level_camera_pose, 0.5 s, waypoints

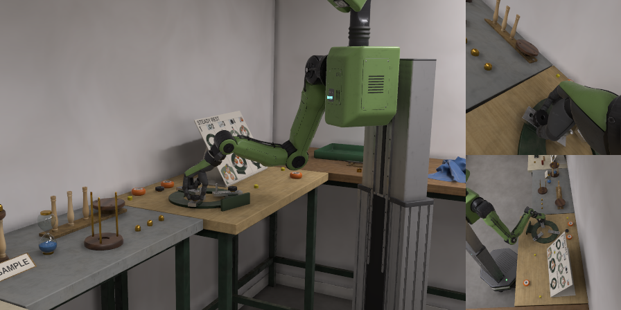R -129 500 1875, 0 100 0, -97 0 24, 16, tips 10 26 124, 18 68 125, 6 45 69, -10 42 61. Base. Camera 537, 0 18 98, 100 -1 0
R468625719500600500403500524016t500500500i500500500m500500500r500500500 B500500500

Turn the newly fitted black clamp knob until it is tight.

R468625719500600500403500524023t499495500i501504500m500499499
